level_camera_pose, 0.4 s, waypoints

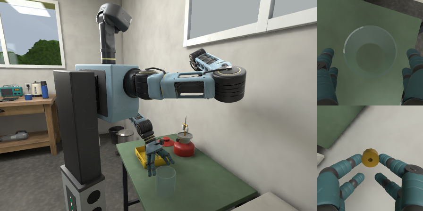R 285 130 857, 45 82 35, 18 -46 87, 23, tips 18 -19 132, 19 20 131, -19 16 130, -19 -18 131. L 23 484 708, 42 81 -41, -71 0 -70, 112, tips 19 66 131, 19 -66 131, -19 -66 131, -19 66 131. Base. Camera 600, 0 23 97, 100 -2 0
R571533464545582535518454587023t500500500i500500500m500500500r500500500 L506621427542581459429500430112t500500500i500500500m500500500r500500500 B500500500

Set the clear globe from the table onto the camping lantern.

R571533464545582535518453587008t500503499i499496499 L510629423542581459429501429091t500485500i500514500m500514500r500486500
